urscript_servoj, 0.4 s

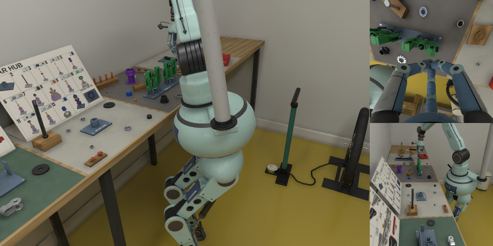R joints 89 30 96 16 61 45, 24 -499 976, 9 9 -99, -80 -59 -13, 2, tips 0 -12 146, 7 4 145, -7 4 145. Torso joints 250. Base. Camera 54 1052 1428, -3 -86 -50, -100 6 -4
servoj([1.5482, 0.5200, 1.6713, 0.2868, 1.0590, 0.7903])
rq_move(251)
set_thumb([0.000, -0.012, 0.146])
set_index([0.007, 0.004, 0.145])
set_middle([-0.007, 0.004, 0.145])
set_torso([0.250])
set_base([0.000, 0.000, 0.0000])

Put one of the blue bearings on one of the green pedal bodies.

servoj([1.4800, 0.5043, 1.7108, 0.3061, 1.0691, 0.5163])
rq_move(255)
set_thumb([0.000, 0.002, 0.138])
set_index([-0.009, -0.005, 0.134])
set_middle([0.009, -0.006, 0.133])
